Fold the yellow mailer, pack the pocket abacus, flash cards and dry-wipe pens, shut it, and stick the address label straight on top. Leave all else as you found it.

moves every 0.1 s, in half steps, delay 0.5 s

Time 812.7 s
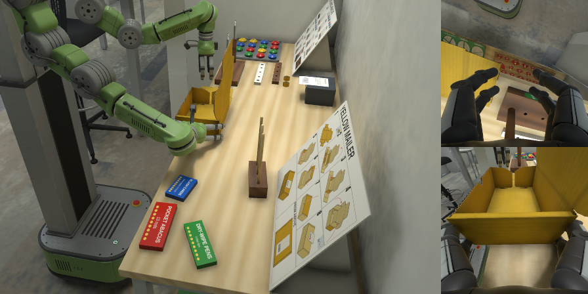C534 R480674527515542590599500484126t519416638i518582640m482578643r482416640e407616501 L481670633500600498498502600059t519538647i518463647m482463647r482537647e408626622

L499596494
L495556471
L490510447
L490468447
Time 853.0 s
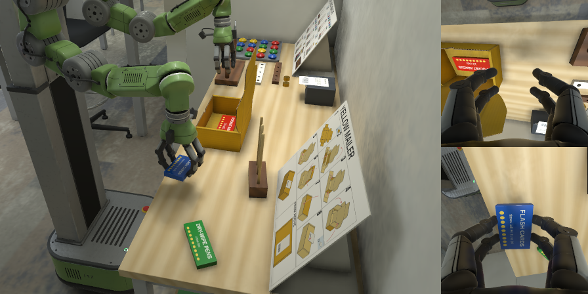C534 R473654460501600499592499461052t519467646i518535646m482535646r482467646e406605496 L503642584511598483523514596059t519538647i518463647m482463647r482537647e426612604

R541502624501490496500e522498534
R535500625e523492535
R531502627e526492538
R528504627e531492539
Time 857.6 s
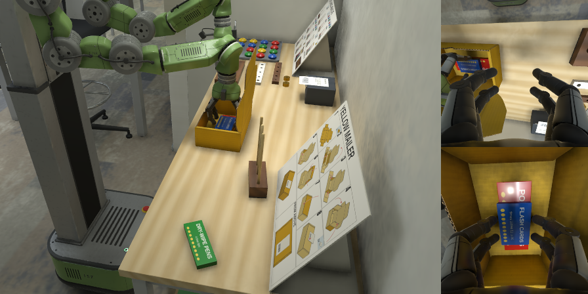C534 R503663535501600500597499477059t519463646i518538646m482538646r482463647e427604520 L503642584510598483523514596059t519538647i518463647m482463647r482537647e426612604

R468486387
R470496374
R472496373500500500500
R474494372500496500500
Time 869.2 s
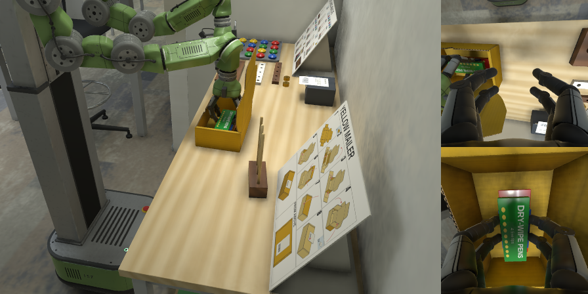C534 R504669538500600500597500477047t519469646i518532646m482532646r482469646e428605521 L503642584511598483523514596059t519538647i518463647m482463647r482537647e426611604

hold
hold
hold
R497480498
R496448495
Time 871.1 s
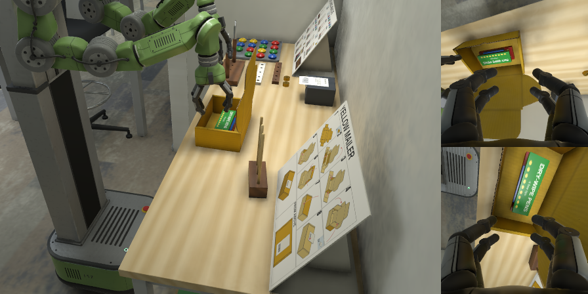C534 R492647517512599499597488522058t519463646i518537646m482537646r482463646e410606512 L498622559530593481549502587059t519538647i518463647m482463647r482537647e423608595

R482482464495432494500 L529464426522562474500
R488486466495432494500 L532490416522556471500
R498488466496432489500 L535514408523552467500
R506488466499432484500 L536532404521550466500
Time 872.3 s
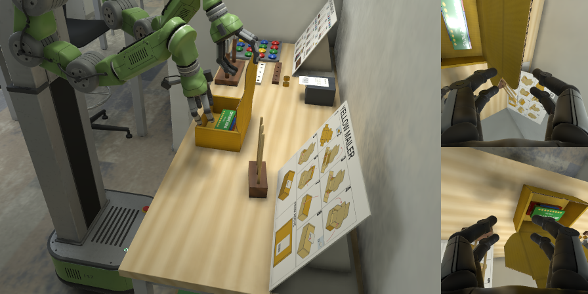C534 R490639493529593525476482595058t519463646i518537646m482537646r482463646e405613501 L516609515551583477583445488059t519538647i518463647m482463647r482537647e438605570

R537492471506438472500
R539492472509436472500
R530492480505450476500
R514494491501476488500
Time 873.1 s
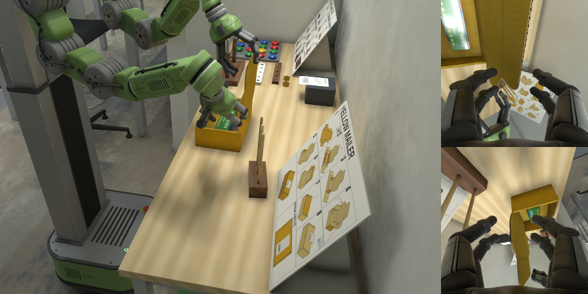C534 R506636482523577559408496540058t519463646i518537646m482537646r482463646e427605482 L516610515552582477583445489059t519538647i518463647m482463647r482537647e438606570

hold
R499500504
hold
hold
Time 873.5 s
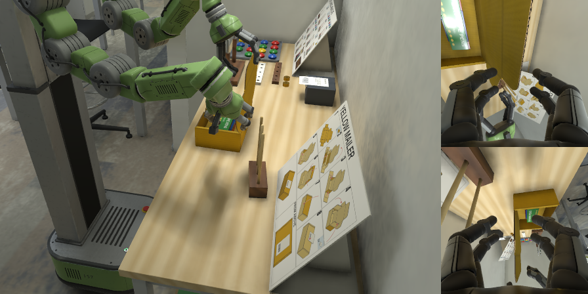C534 R507635481522577561406499534058t519463646i518537646m482537646r482463646e428605482 L515610515552582477583445489059t519538647i518463647m482463647r482537647e438606570

R498498503
hold
R499498504t500502500i500497500m500497500r500503500 L498500503
R506498522t500508500i500492500m500492500r500508500 L499516502
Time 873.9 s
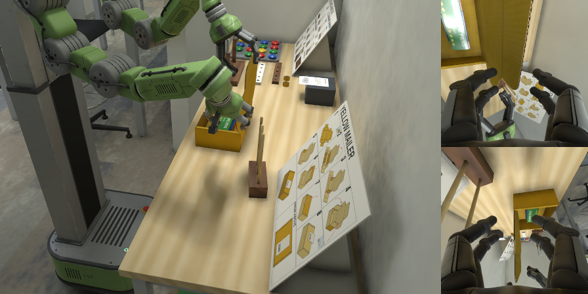C534 R507636482522577560406499534058t519463646i518537646m482537646r482463646e428605482 L516610515552582477583445489059t519538647i518463647m482463647r482537647e438606570

R512498540t500512500i500488500m500488500r500512500 L499532502
R517498551t500511500i500488500m500488500r500512500 L498540503
R518498552t500511500i500488500m500488500r500512500 L496538505
R517498551t500504500i500494499m500494499r500506499 L496522505
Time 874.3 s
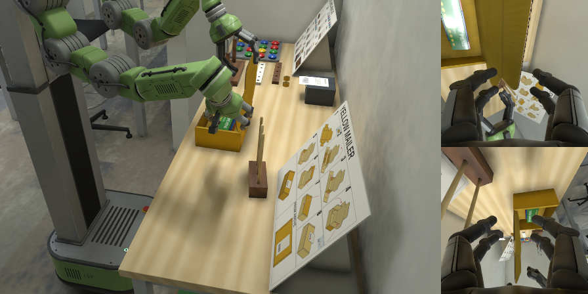C534 R507636482522577560406499535058t519463646i518537646m482537646r482463646e428605482 L516610515552582477583445489059t519538647i518463647m482463647r482537647e438606570

R516498545t500513495i500481493m500481493r500519493
R508498529502500501500t500502500i500498500m500497500r500502500
R501498511t500508498i500489497m500489497r500511497
Rt500496502i500506503m500506503r500494503
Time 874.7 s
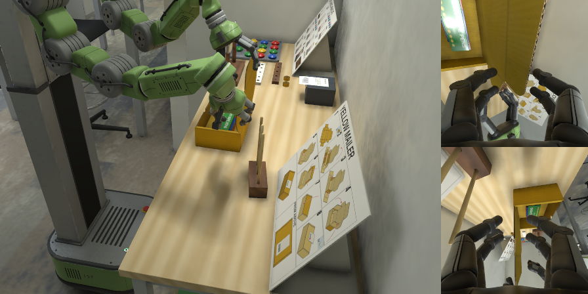C534 R510636489521577560406499535033t519476646i518525646m482525647r482475647e429606486 L516616515552582477583445489059t519538647i518463647m482463647r482537647e436610572

Rt500496502
Rt500495502i500507503 L499500502
hold
L498498503
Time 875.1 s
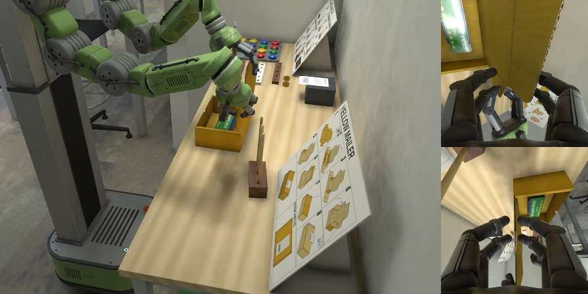C534 R513636497521577561406498534013t519484645i518513644m482513644r482486644e431606488 L515618515552582477583445489059t519538647i518463647m482463647r482537647e436611572

R498496503
hold
hold
hold
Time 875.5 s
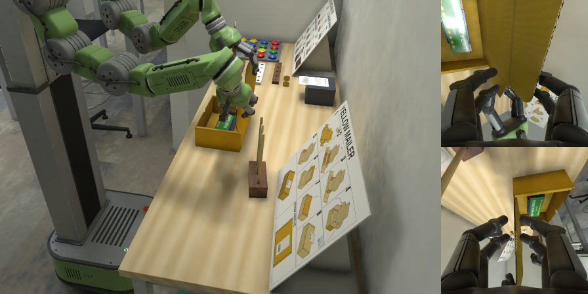C534 R513636497521576561406498534020t519482646i518518646m482517646r482483646e431606488 L516619515552582477583445489059t519538647i518463647m482463647r482537647e436611572

Rt500505500i500495500m500496500r500504500
hold
Rt500505500i500494500m500496500r500504500
Rt500505500i500494500m500496500r500504500
Rt500505500i500494500m500496500r500504500
Rt500505500i500494499m500496500r500504500
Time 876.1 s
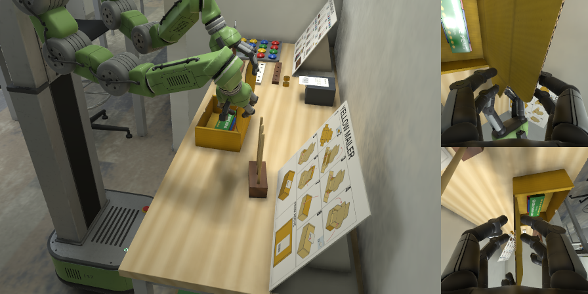C534 R513636497521576561406498534021t519482646i518518647m482518646r482482646e431606488 L515618515552582477583445489059t519538647i518463647m482463647r482537647e436611572

Rt500505500i500494499m500496500r500504500
Rt500505500i500499500m500496500r500504500
Rt500499500m500496501r500504501
Rt500499499m500501500r500504500
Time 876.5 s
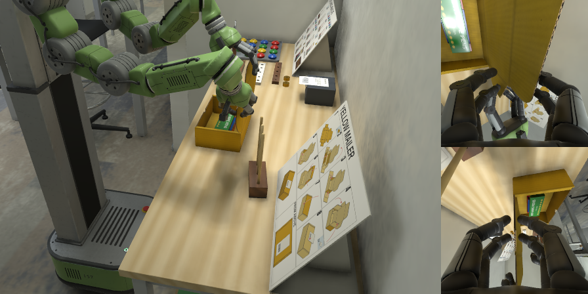C534 R513636497521576561406498534006t519489647i518511647m482513646r482487646e431606488 L515618515552582477583445489059t519538647i518463647m482463647r482537647e436611572

Rt500508496i500489495m500492496r500507496
Rt500520490i500474485m500476486r500523486
Rt500528484i500462474m500464475r500535475
Rt500529482i500460470m500461472r500537473
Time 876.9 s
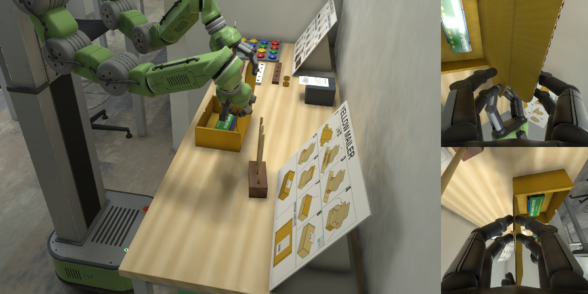C534 R513635497521576561406498534001t519492647i518509647m482509647r482492647e431606488 L515618515552582477583445489059t519538647i518463647m482463647r482537647e436611572

hold
Rm500462473
Rr500536474 L495498504
L489500504
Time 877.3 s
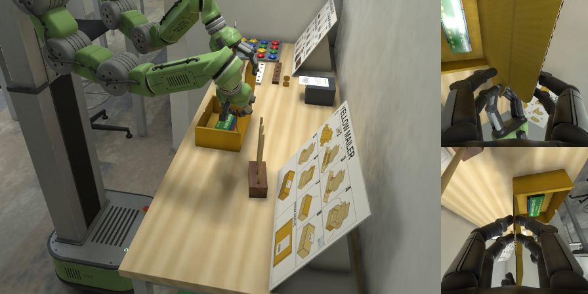C534 R513636497521577561406498534000t519495646i518507646m482507646r482494645e431606488 L516618515552582477583445489059t519538647i518463647m482463647r482537647e436611572

L484500505
L484498505
L477498507
L464500510
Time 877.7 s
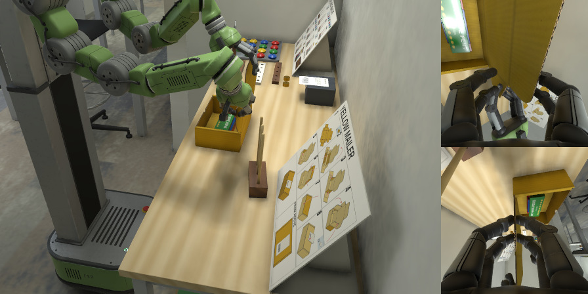C534 R513636497521577561406498534000t519495646i518507646m482507646r482495645e431606488 L515618515552582477583445489059t519538647i518463647m482463647r482537647e436611572

L456502512
R497498500 L453508512t499498500
Ri500460470r500534475 L456518512t499497499
Rt500528482r500532477 L461528511
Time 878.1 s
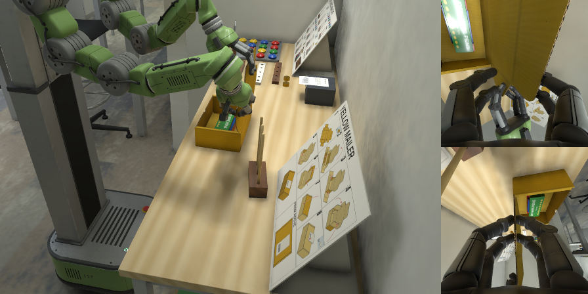C534 R513636497521577561406498534000t519495646i518507646m482507646r482495645e431606488 L511618516552582477583445489060t519539647i518463647m482463647r482537647e434612573

L467536510t500497500i500502500m500502500r500497500
L474544511t501490499i500510499m500510498r500488499
L483552509t501482497i500521495m500521495r500477496
L492556507t501473495i500530491m500530491r500467492
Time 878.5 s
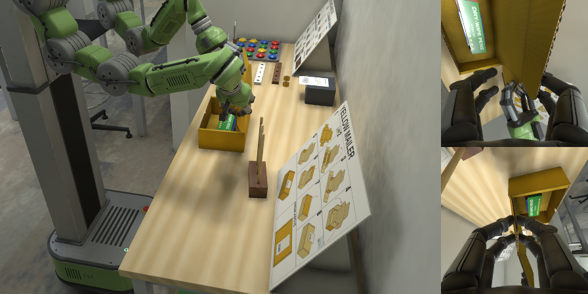C534 R513636497521576561406499534000t519495646i518507646m482509646r482497645e430606488 L503620518552582476582444489061t518540647i518463647m482463647r482541647e428616576

L496546505t501483497i500515496m500516496r500482496
L498526503t500502501i500484504m500483504r500511503
R499494502499502502500m500459470r500531478 Lt500516503i500473506m500473506r500523505
L499504502t500518503i500478504
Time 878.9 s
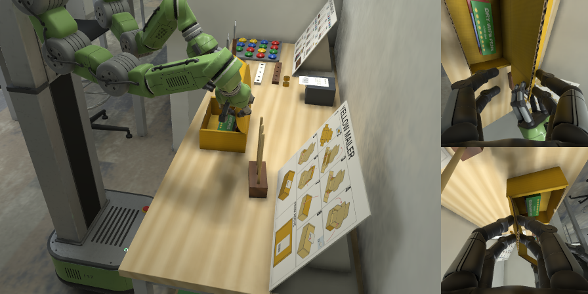C534 R513636497521576561406499534000t518495646i518507646m482510646r482497645e430607488 L498627519553582476582444489049t518538646i518473645m482473645r482534646e422620580

Ri500459469m500462471r500534476 L499502502499500502500t500514502m500490501
L500494503t500498501i500505500m500505500r500495500
R498498503 L503462502t500489500i500512500m500512500r500488500
L509432502i500512500m500512500r500488500
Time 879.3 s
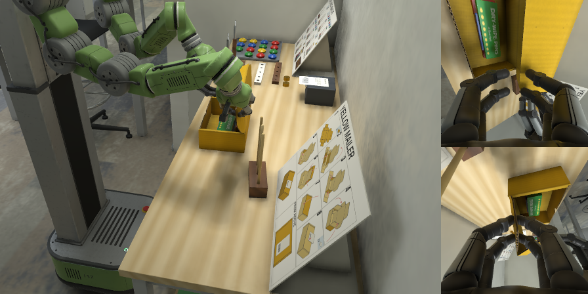C534 R513636496521576561406498535000t519495646i518507646m482507646r482495645e431606488 L498633519552582477582444489042t519531645i518472645m482473646r482529646e421623582

L519424502t500488499i500510500m500506500r500490500
L529430512499500504500t500500499i500504500m500505500r500495500
L541436549492504517500t500498500m500502500r500498500
L547442586487508530500t500490498i500513496m500514496r500487496
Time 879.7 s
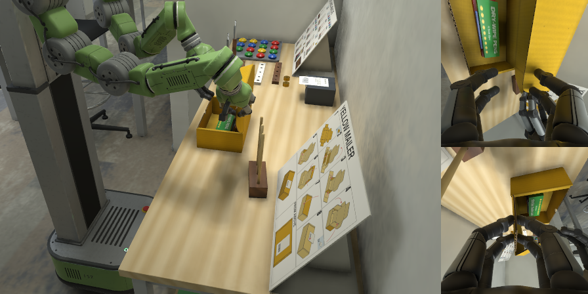C534 R513636497521577561406498535000t519495646i518507646m482507646r482495645e431606488 L498630519552582477583445489051t519536647i518469646m482469646r482531647e422621581

L548450615484508538500t500498500i500502500m500502500r500499500
L546456624484508538500t500496500i500499501
L546470618482510537500t500493498i500507498m500507498r500493498
L546484608482512534500t500483494i500522491m500522491r500478491
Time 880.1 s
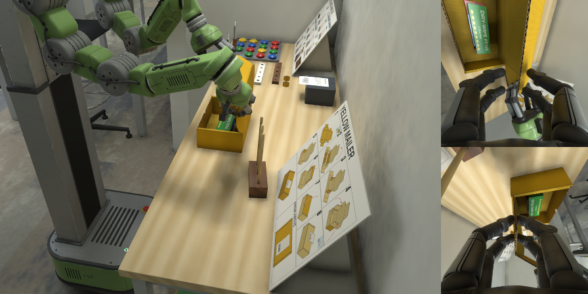C534 R513636496521577561406498535000t519495646i518507646m482507646r482495645e431606488 L504615522547584475585449489036t519529646i518477646m482477646r482522646e430612578

L547506594481512528500t500501500i500499500m500499500r500501500
L547524584482510524500t500506503i500488504m500488504r500511504
L546536575481510521500t500508504i500485505m500486505r500514505
L546538575481510521500
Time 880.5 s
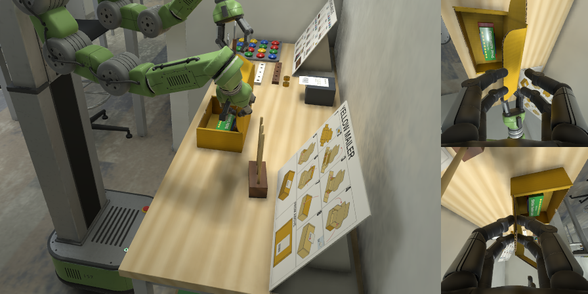C534 R513636497521577561406498535000t519495646i518507646m482507646r482495645e431606488 L513607546522590462595472488022t519521646i518482646m482482645r482518646e442598591

L547538576481510521500
L545540567483510519500
L529552535487508513500
L512558504491504508500
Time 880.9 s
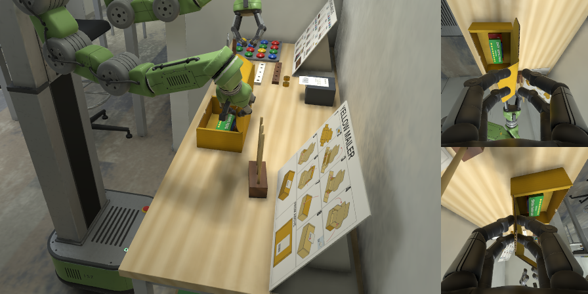C534 R513636497521577561406498535000t519495646i518507646m482507646r482495645e431606488 L523611564501586449598489483023t519521646i518481646m482481646r482519646e453590602

L500540493
Rt500528481m500462472r500534477
hold
hold
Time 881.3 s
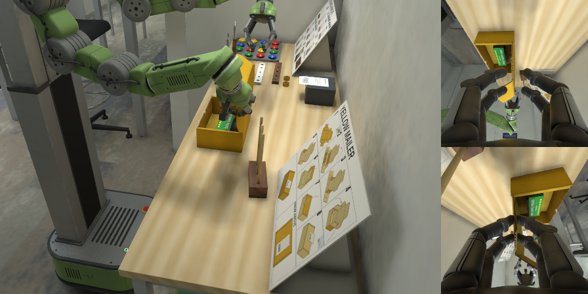C534 R513636497521577561406498535000t519495646i518507646m482507646r482495645e431606488 L532622576483577439597501475026t519521647i518479646m482479647r482521647e465585611

hold
hold
hold
L496498499
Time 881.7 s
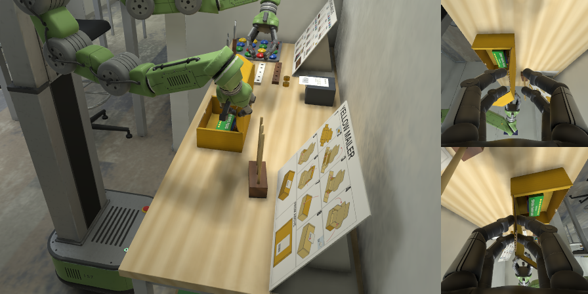C534 R513636497521577561406498535000t519495646i518507646m482507646r482495645e430606488 L533625575483576438597502476026t519521647i518479646m482479647r482521647e466587611

hold
L496498499
hold
Lt500499500m500501500r500499500
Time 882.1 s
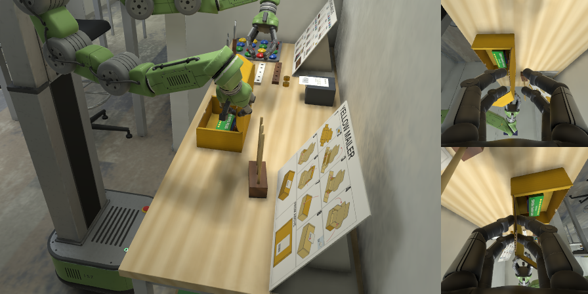C534 R513636497521577561406498535000t519495646i518507646m482507646r482495645e431606488 L533625575483577438597502476026t519521647i518479646m482479647r482521647e466588611

L492506494t500498499i500501500m500502499r500497499
L485520483500496497500t500493498i500509498m500510497r500490497
L481530475t500498500i500502500m500502500r500498500
L481530473498496496500t500496499i500505498m500505498r500494498
Ri500459468r500533478 L482530474498494496500t500502501i500498501m500497501r500503501
L482532474500494497500m500497501r500503501
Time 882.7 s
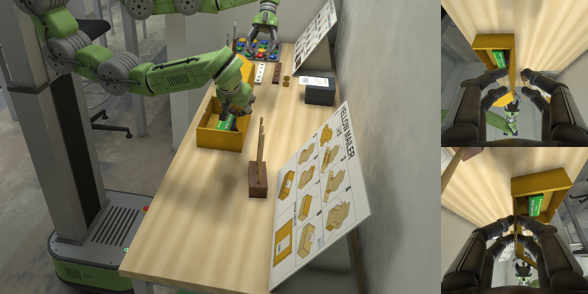C534 R513636497521577561406498535000t519495646i518507646m482507646r482495645e431606488 L532626575483577438597502476025t519520647i518479646m482480647r482520647e466588610

L485524481500496497500
hold
L496500499
hold
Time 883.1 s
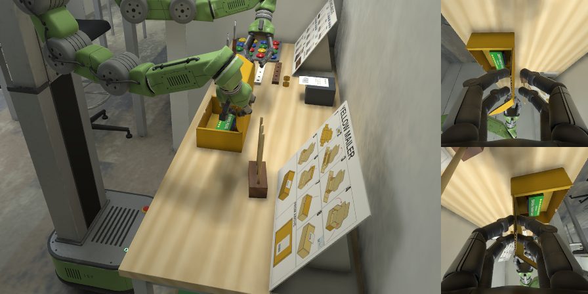C534 R513636497521577561406498535000t519495646i518507646m482507646r482495645e431606488 L529632569487577437598499479016t519516646i518484645m482485645r482514645e460597608

hold
Lt500495500i500504500m500504500r500496500
hold
Lt500495500i500504500m500504500r500496500
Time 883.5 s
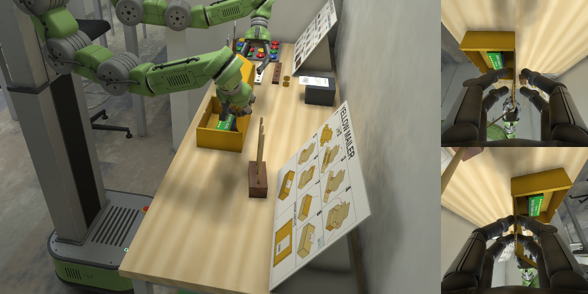C534 R513636497521577561406498535000t519495646i518507646m482507646r482495645e431606488 L528636566490577437598498481020t519518646i518482646m482482646r482518646e458601607

Lt500495500i500504500m500504500r500495500
Lt500495500i500504500m500504500
Lt500495500i500504500m500504500r500495500
Lt500495500i500505500m500504500r500495500
Lt500495500i500505500m500504500r500495500
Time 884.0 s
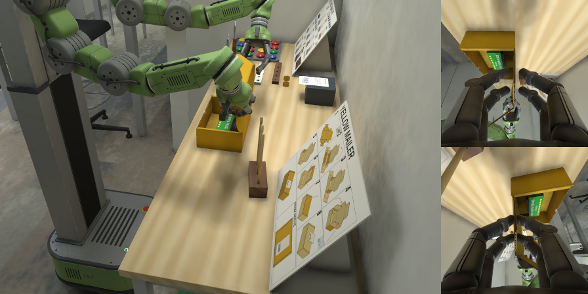C534 R513636497521577561406498535000t519495646i518507646m482507646r482494645e431606488 L528636566489577437598498481010t519513646i518486646m482486646r482514646e458601607

Lt500501500i500501500m500504500r500495500
Lt500499500i500502500m500501500r500499500
Lt500487493i500518491m500516492r500483491
Lt500476486i500532480m500530481r500469480
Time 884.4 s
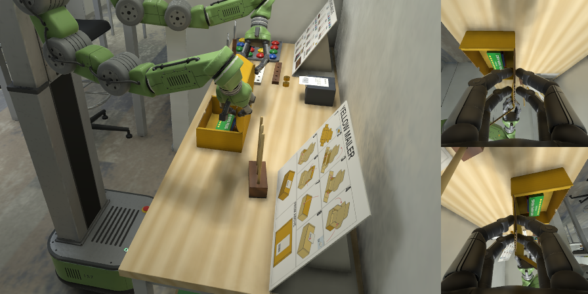C534 R513636497521577561406498535000t519495646i518507646m482507646r482494645e431606488 L528636566489577437598498481001t519507647i518490647m482490646r482509647e458601607

Lt500471481i500540471m500538472r500461471
Rt499529480r500532479
Lr500463473
hold
hold
